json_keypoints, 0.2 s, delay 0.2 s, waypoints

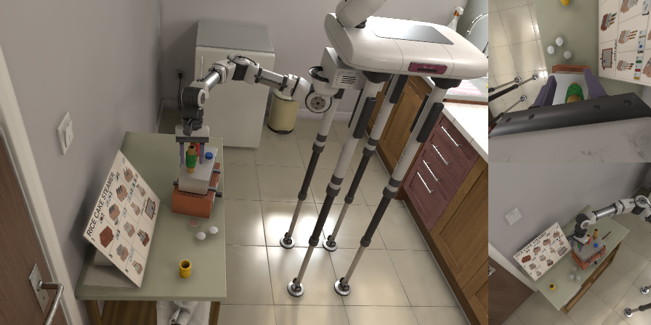R 741 320 279, -2 29 -96, 100 9 0, 53. Base. Camera 715 1347 1113, -12 -77 -62, -99 6 12
{"arm": {"points": [743.8, 284.2, 393.4, 704.3, 316.4, 278.7, 777.5, 322.8, 278.8]}, "base": [0.0, 0.0, 0.000]}

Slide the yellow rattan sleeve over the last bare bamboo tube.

{"arm": {"points": [717.9, 370.2, 324.2, 693.9, 427.7, 215.0, 766.7, 409.6, 215.2]}, "base": [-0.1, -0.1, 0.000]}
